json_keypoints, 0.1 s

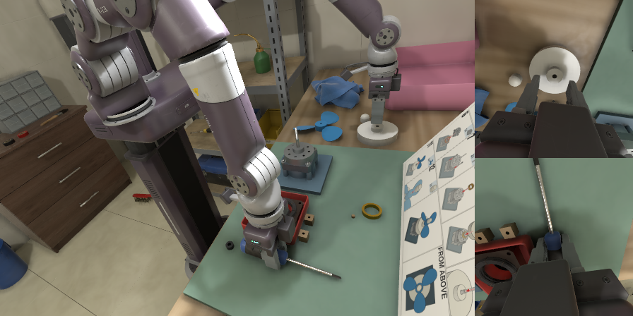R 419 -289 28, 1 0 -100, -3 -100 0, 29. L 567 201 74, 0 0 -100, -1 -100 0, 49. Base. Camera 584 -545 497, -49 66 -57, 87 43 -24
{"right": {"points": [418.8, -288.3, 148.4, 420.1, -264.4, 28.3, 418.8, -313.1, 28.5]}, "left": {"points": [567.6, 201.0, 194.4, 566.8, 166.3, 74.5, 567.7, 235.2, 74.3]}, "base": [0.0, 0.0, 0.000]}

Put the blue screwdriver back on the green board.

{"right": {"points": [417.8, -288.3, 144.9, 418.7, -278.4, 24.8, 418.2, -298.6, 24.9]}, "left": {"points": [568.4, 200.0, 193.6, 567.7, 165.5, 73.7, 568.6, 234.4, 73.6]}, "base": [0.0, 0.2, 0.000]}
